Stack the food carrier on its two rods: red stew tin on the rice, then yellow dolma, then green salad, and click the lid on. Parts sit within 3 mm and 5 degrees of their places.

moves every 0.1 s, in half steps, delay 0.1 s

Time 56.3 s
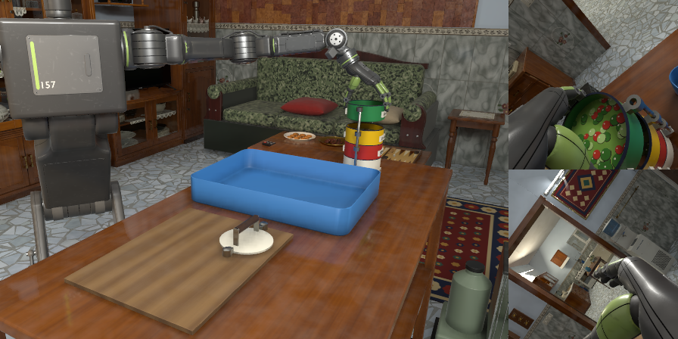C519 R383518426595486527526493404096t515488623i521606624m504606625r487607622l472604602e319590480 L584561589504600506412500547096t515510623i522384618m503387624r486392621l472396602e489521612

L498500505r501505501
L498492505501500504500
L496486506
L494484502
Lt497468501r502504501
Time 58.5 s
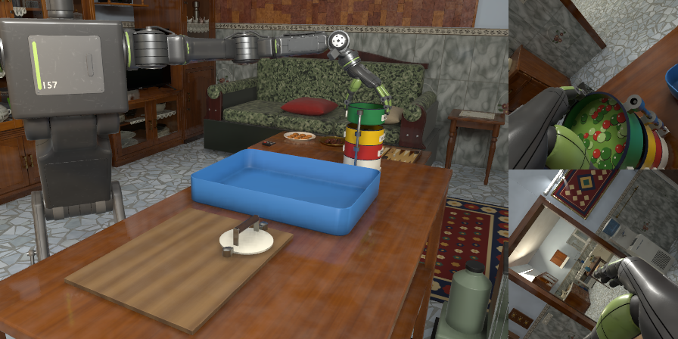C519 R383518426595486527526493404096t515488623i521606624m504606625r487607622l472604602e318590480 L584563588500600505412498548096t516509623i522384618m503386624r486391620l472396602e490521611

hold
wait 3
L496494501
Lm502519502r502506502
hold
hold
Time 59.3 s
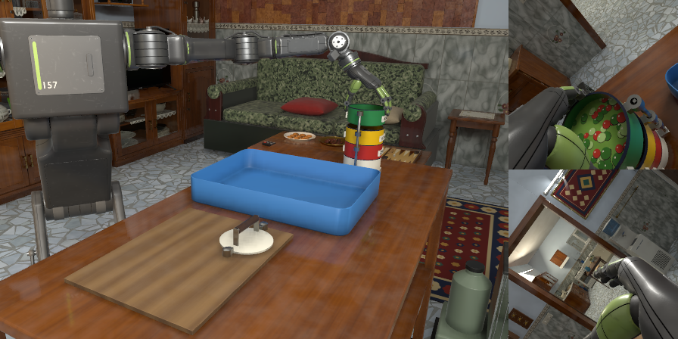C519 R383518426595486527526493404096t515488623i521606624m504606625r487607622l472604602e318590480 L584564588500600505412498548096t516509623i522384618m503386624r487391620l472396602e490521611

L496500500
L496506500
L497510499
L497510499
L497510499
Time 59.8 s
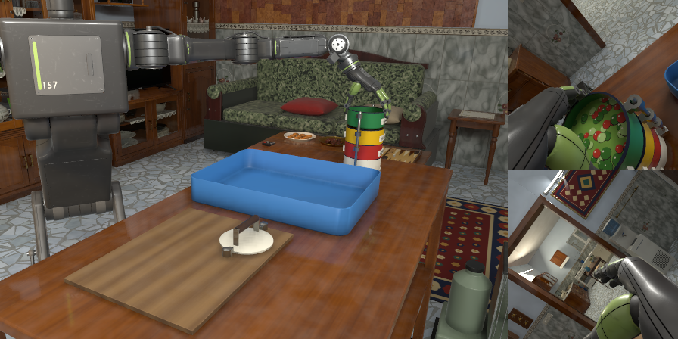C519 R384518426595487527526493404096t515488623i521606624m504606625r487607622l472604602e318590480 L584566588500600505412498547096t516509623i523384618m504386624r487391620l472396602e490521611

L496508500
hold
L496500500
L497500499
hold
L497502499t498478502i497515505m501515502r501505502
L497500499t499492501i499505502m500505501r500502501
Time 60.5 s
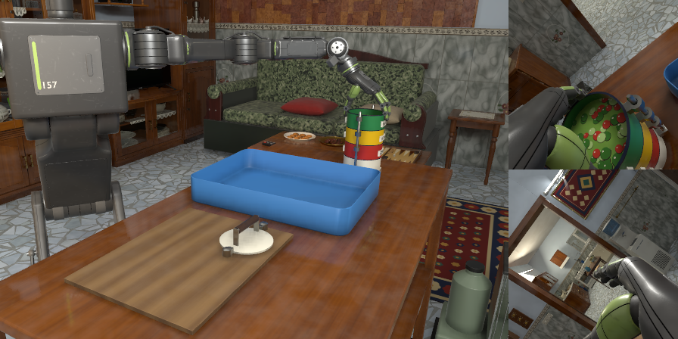C519 R383518426595486527526493404096t515488623i521606624m504606625r487607622l472604602e318590480 L584568588501600504412499547096t515509623i522383617m503385623r487390621l472396602e489521612

Lt500501500i500499499m500499499r500499499l500499499
Lt500503500i500497498m500497498r500497498l500497498
L497496499t500505500i500496497m500496497r501496497l500494496
L497478499t500514494i499489490m501487488r501485489l499486489
L496462495t502520487i499490491m501492492r501489493l499490492
L482462475t501514490i499493494m501498497r500494496
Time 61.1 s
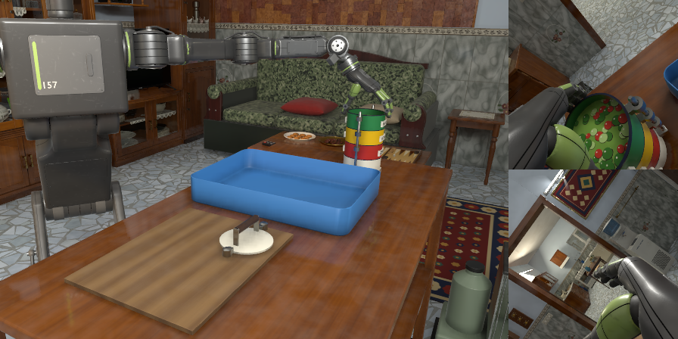C519 R383518426595486527526493404096t515488623i521606624m504606625r487607622l472604602e319590480 L584565588500600505412498547096t515520620i522374610m504376616r487380613l472386595e490521612

L466474453t498504496i499501501m500504502l500498499e485506517
L455490430497502497500t498497501i500506506
L448500411494502496500t499497502i500509508
L443508404494502496500
L444510402492502497500
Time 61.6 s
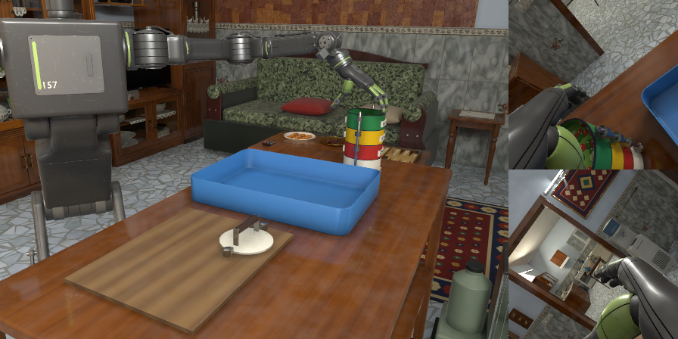C519 R383518426595486527526493404096t515488623i521606624m504606625r487607622l472604602e318590480 L574562571503600502412501548096t515528614i521377613m504378616r487378612l472383593e486521617

L444512402490502497500
L443512400490502496500t500499500
L441510401490502496500
L442510403490502496500e507504491
Re501502497 L440512403489502494500e512508487
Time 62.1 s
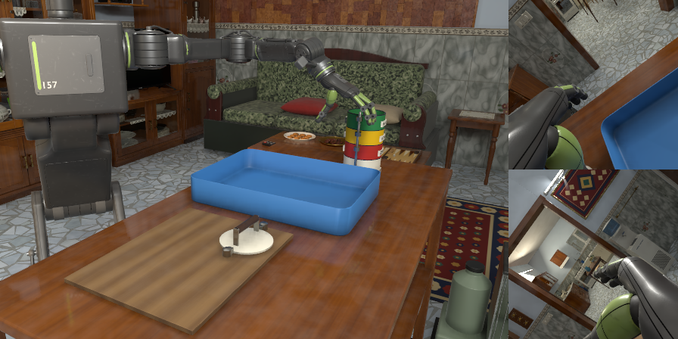C519 R383518426595486527526493404096t515488623i521606624m504606625r487607622l472604602e319590480 L559565545507600494413509549096t515527614i521379615m504378616r487378612l472383593e485520618

L436512405489502494500
L433512408489502494500t500501500
L430514410489504494500
L429512414487504494500t501500500
L426514417487502494500
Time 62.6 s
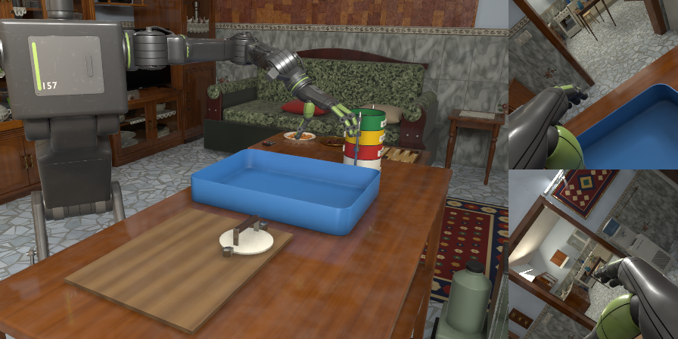C519 R383518426595487527526493404096t515488623i521606624m504606625r487607622l472604602e319590480 L542569520513598484416520550096t515528614i521379615m504378616r487378612l472383593e489521613

L422514417489502494500
L420512418489502494500t499501500
L419514420489502494500
L418514423490502496500
L416514424491502495500
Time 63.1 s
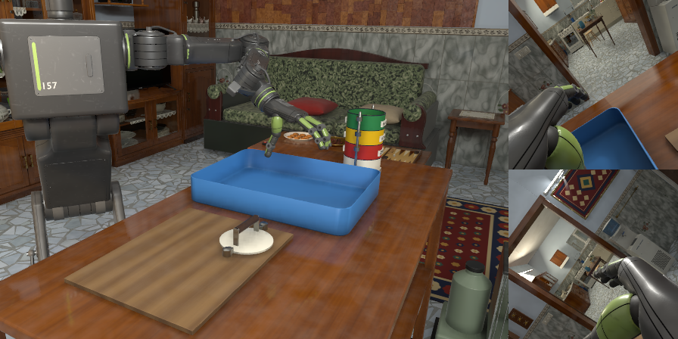C519 R383518426595487527526493404096t515488623i521606624m504606625r487607622l472604602e319590480 L522573498519595474418530549096t515528614i521379615m504378616r487378612l472383593e497521600

L416512424491502495500e534500402
L416512424491502495500e529498388
L416510424492502497500
L419514427495502498500
L427510430497500497500
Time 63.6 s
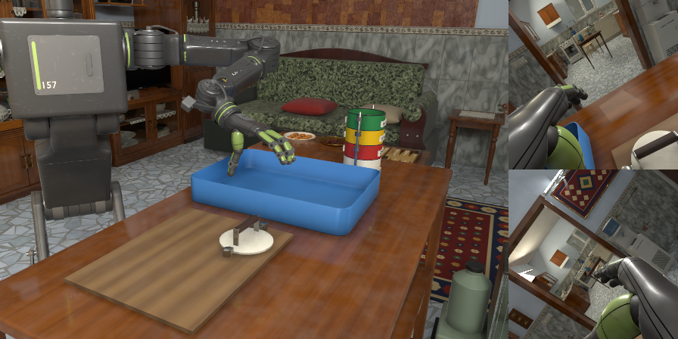C519 R384519426595486527526493404096t515488623i521606624m504606625r487607622l472604602e319590480 L500577477522592466420537548096t515528614i521379615m504378616r487378612l472383593e505521573

L444508445
L461506462
L480500482e496500467
L492498497e500492489
hold
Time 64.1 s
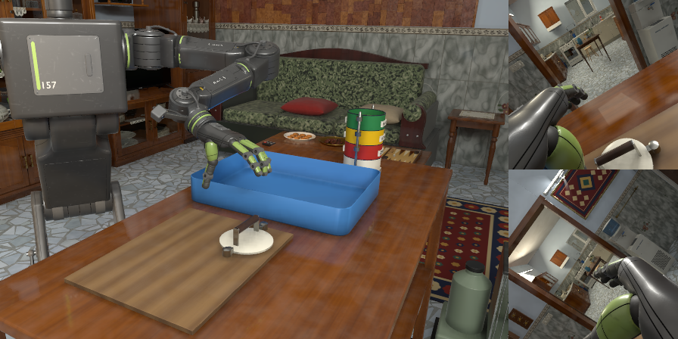C519 R383519426595486527526493404096t515488623i521606624m504606625r487607622l472604602e319590480 L489579466523591466420538547096t515528614i521379615m504378616r487378612l472383593e504524552

hold
hold
hold
L500498500
L501500502
hold
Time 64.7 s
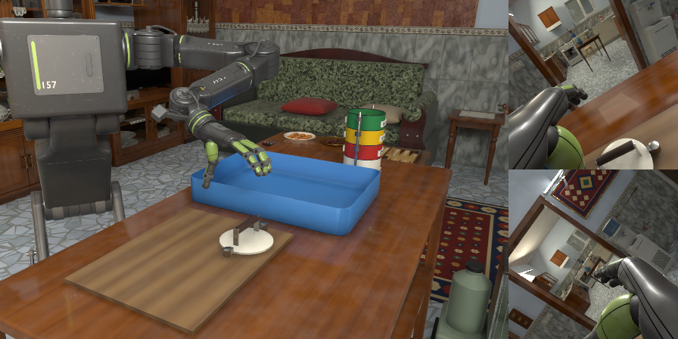C519 R383519426595486527526493404096t515488623i521606624m504606625r487607622l472604602e319589480 L490579466523591466420538547096t515528614i521379615m504378616r487378612l472383593e504524552

hold
hold
L502510499503500497500t500492505i500512508m500512508r500513508l500512509
L505524496506502493500t501488507i500513508
L506532493507502491500t501488507i500514508m500513508r500512508l500511508
L506534493506500489500i500515505m500513504r500512503l500510506
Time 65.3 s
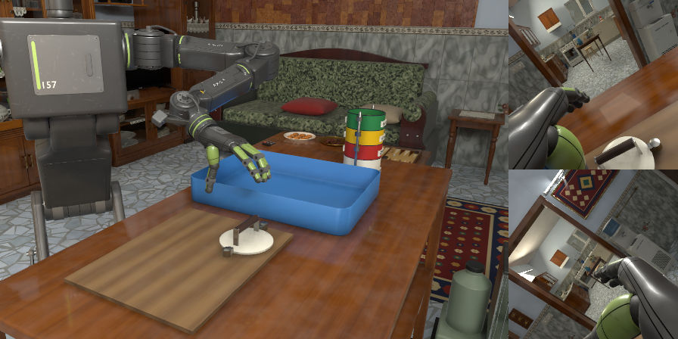C519 R383518426595486527526493404096t515488623i521606624m504606625r487607622l472604602e319589480 L490582465525591468422539548096t515522618i521388621m504386622r487387618l472394601e504525551

L507534495509500490500t500493503i500512503m500513502r500512502l500510505
L507534495509502490500t500486503i500509501m500511501r500512500l500509504
L507534495507502491500i500510500m500512500r500512500l501509503
L506534493504500494500t500492501i500510500m500511500r500512500l500510502e494510479
L509530494503500497500t500489500i500510500m500511500r500512500l500515501
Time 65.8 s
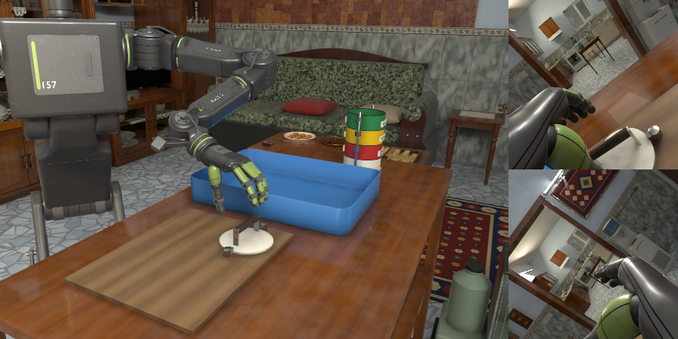C519 R383519426595486527526493404096t515488623i521606624m504606625r487607622l472604602e319589480 L493592464533591474426542552084t515504625i521406626m504405626r487405621l472409608e502529545

L510526492t500489500i500510500m500512500r500512500l500512500
L509524494t500490500i500510500m500512500r500512500l500510500
L507520497t500490500i500511500m500512500r500512500l500504500
L504512499t500490500m500506500r500505500l500503500
Lt500490500i500507500m500506500r500505500
